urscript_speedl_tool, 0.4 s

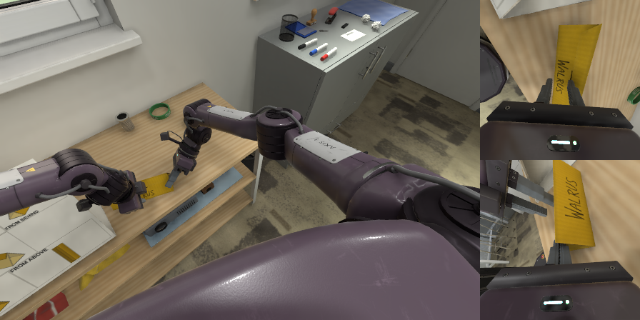R -245 620 316, -53 60 -59, -32 51 80, 1. L -325 601 264, -13 94 32, -36 -34 87, 30. Base. Camera 649, 0 83 56, 100 0 0

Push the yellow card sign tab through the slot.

speedl(in_tool([0.005, 0.001, -0.001, 0.01, -0.02, 0.00]), a=5) # right
rq_move(227) # right
speedl(in_tool([0.005, -0.046, -0.080, 0.00, 0.00, 0.00]), a=5) # left
rq_move(184) # left
set_base([0.000, 0.000, 0.000])
